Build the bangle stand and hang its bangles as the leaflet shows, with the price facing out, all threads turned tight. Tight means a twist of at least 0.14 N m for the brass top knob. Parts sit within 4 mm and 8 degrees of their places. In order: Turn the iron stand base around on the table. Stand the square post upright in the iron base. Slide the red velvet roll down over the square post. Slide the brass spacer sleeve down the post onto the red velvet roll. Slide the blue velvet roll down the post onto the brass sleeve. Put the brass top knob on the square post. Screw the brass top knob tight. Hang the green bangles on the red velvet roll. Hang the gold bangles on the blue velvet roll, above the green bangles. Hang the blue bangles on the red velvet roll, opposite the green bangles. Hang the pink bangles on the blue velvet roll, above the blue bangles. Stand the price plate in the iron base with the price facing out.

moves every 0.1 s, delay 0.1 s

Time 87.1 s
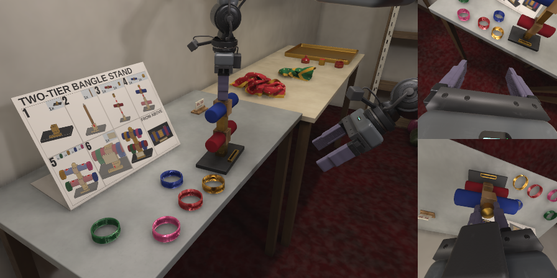C529 R513582462500600500474500404029e513485530 L565595402429569513520501598088e686525403

R500500500500552500500e500502501
R500500500499552500500e498499501
R499500500499552500500e498499500
R499500500500552500500e500500499
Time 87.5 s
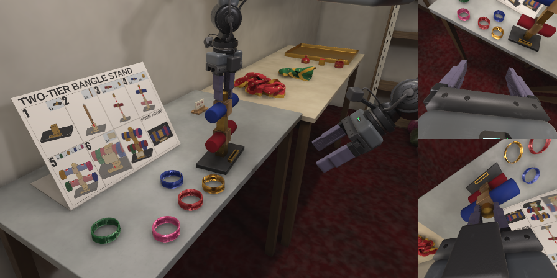C529 R513582462500600499412500452029e513485530 L565595402429569513519501598088e686525403

R499500499500552500500e501499499
R500500500499553500500e498500501
R500500500499553500500e498500501
R500500500500552500500
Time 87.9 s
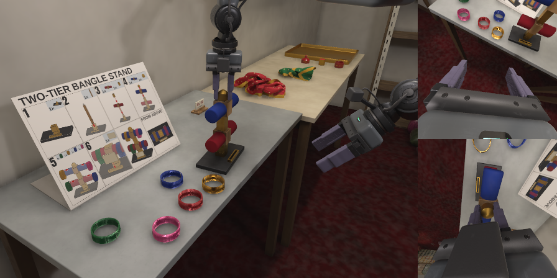C529 R513582462500600499405500531029e513485530 L565595402429569513519501598088e686525403

R500500499500552500500e500508501
R500500500500548500500
R500500500500530500500
R500500500499510500510
